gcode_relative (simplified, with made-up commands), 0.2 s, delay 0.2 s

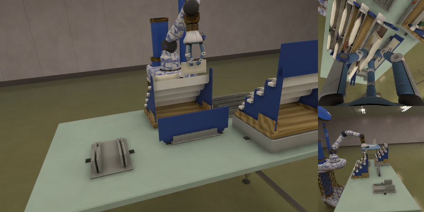R 573 -47 295, 11 0 -99, 99 -2 11, 22, tips 0 -20 147, 15 9 147, -16 9 147. Base. Camera 1552 -500 492, -90 24 -36, 28 96 -7

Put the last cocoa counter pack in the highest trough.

G91 G1 X0.7 Y-0.2 Z-0.6 A0.0 B0.0 C0.0 S20.3
